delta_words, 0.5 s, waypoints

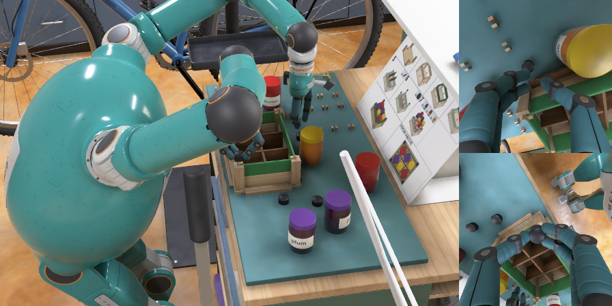R -10 919 1177, 0 100 -1, -92 1 38, 15, tips 0 -16 144, 12 16 146, -12 16 146. L 142 967 1370, 0 100 1, -32 1 -95, 14, tips 0 16 146, 12 -16 146, -12 -15 147. Base. Camera 1935, -2 62 79, 100 4 0

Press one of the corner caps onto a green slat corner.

R left 2 down 9 away 7 tipaway 1 close 15t500526486i500479491m500480491 L right 8 down 10 away 12 tipnear 1 cw 3 open 1t500500500i500500500m500499500 B500500500
